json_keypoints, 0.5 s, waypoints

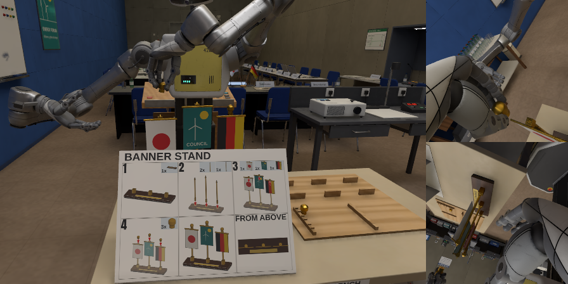R 407 -428 293, 23 91 33, -10 36 -93, 104, tips 9 -10 133, 25 112 135, 7 113 135, -11 113 131. L 510 -162 394, -4 -19 -98, 59 79 -18, 16, tips 16 -32 134, 25 -65 136, 6 -65 135, -11 -59 131. Base. Camera 1476 -156 509, -94 16 -31, 16 99 2
{"right": {"points": [379.4, -537.3, 252.7, 413.3, -450.1, 350.0, 400.4, -405.1, 235.5], "thumb": [8.8, -10.0, 133.1], "index": [24.9, 112.3, 134.9], "middle": [6.5, 112.7, 135.3], "ring": [-11.4, 113.1, 131.3]}, "left": {"points": [515.2, -139.0, 511.5, 520.6, -147.7, 390.6, 499.1, -176.4, 397.2], "thumb": [15.5, -32.1, 133.9], "index": [24.9, -64.7, 135.7], "middle": [6.0, -64.9, 135.3], "ring": [-11.2, -59.2, 131.3]}, "base": [0.0, 0.0, 0.000]}

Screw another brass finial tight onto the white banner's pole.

{"right": {"points": [379.4, -537.5, 252.6, 413.3, -450.3, 349.9, 400.4, -405.3, 235.4]}, "left": {"points": [497.0, -174.8, 456.1, 499.6, -165.5, 335.9, 494.7, -186.7, 336.2], "thumb": [14.6, -51.1, 127.9], "index": [22.7, -50.7, 130.7], "middle": [5.9, -60.0, 133.6], "ring": [-11.2, -60.0, 131.3]}, "base": [0.0, -0.2, 0.000]}
